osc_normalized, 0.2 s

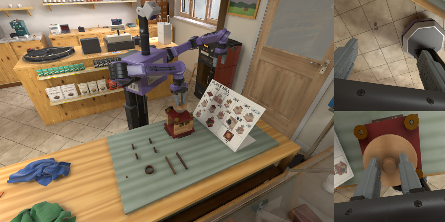R 428 -161 231, 17 -11 -98, -53 -85 0, 31. L 478 362 323, 0 0 -100, -30 -95 0, 94. Base. Camera 841 -947 816, -44 68 -59, 84 54 -1

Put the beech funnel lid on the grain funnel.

[0.000, 0.000, 0.000, 0.000, 0.000, 0.000, 0.34, 0.000, 0.000, 0.000, 0.000, 0.000, 0.000, -1.00, 0.000, 0.000, 0.000]
